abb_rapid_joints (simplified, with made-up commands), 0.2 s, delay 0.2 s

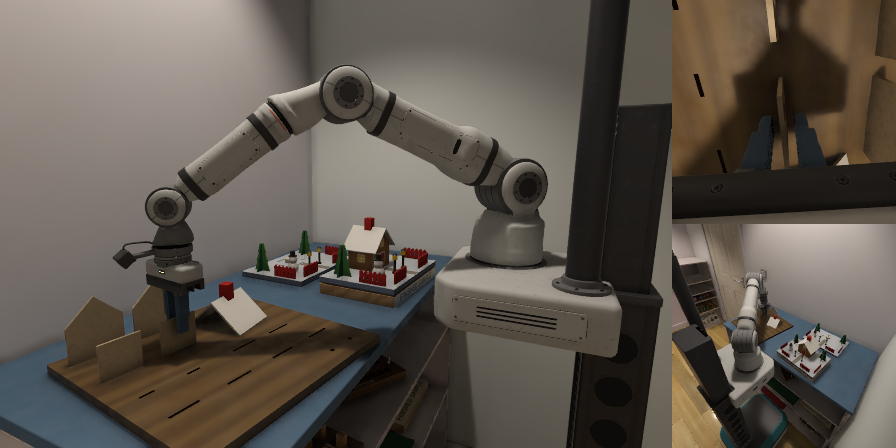R joints -39 59 69 0 52 -42, 585 432 67, 0 0 -100, 99 -14 0, 20. Torso joints 601. Base. Camera -17 958 387, 45 -88 -17, -89 -45 0
MoveAbsJ [-39.5,58.9,68.6,0.0,52.4,-42.5], v10, fine, tool0;
g_MoveTo 19.5;
Set_torso [601.4];
Set_base [0.0,0.0,0.0];

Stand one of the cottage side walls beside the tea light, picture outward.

MoveAbsJ [-39.4,58.8,68.8,0.0,52.1,-42.5], v10, fine, tool0;
g_MoveTo 0.0;
